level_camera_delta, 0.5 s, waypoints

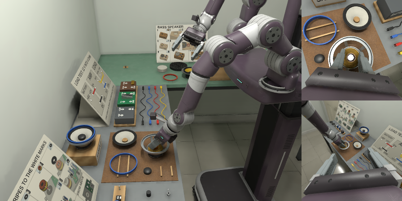R 144 408 1072, -57 54 -61, -80 -23 55, 94. L 3 726 810, -50 82 27, 47 0 88, 41. Base. Camera 788, -1 53 85, 100 2 0

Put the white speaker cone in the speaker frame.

R501499500500500500500 L460460550485525511494 B501499500
